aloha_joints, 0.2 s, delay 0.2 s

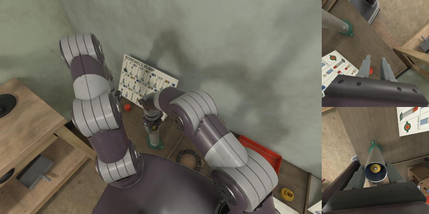R joints -58 43 24 74 0 39 164, 309 210 228, 0 1 -100, 96 -28 0, 59. L joints 43 28 28 97 -4 37 -15, 307 437 248, -14 -7 -99, -42 91 -1, 29. Torso joints 828. Base. Head 24 56. Camera 6 32 932, 51 23 -83, 41 -91 0
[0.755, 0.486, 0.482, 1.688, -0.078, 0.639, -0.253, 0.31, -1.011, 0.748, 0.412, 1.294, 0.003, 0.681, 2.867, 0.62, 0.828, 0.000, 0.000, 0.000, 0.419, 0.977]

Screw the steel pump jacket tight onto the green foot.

[0.755, 0.486, 0.483, 1.689, -0.078, 0.638, -0.253, 0.31, -1.013, 0.742, 0.416, 1.300, -0.004, 0.670, 2.898, 0.74, 0.828, 0.000, 0.000, 0.000, 0.419, 0.977]
